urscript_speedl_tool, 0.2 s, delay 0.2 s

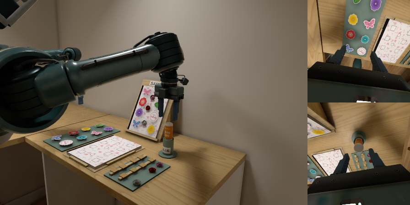R 61 254 862, -1 100 0, 77 1 -64, 58. L -359 235 1020, 1 100 0, 77 0 -63, 72. Base. Camera 419, 0 23 97, 100 -2 0

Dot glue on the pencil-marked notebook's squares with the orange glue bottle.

speedl(in_tool([0.000, 0.000, 0.000, 0.00, 0.00, 0.00]), a=5) # right
rq_move(120) # right
speedl(in_tool([-0.005, -0.003, -0.002, 0.00, 0.00, 0.00]), a=5) # left
rq_move(88) # left
set_base([0.000, 0.000, 0.00])
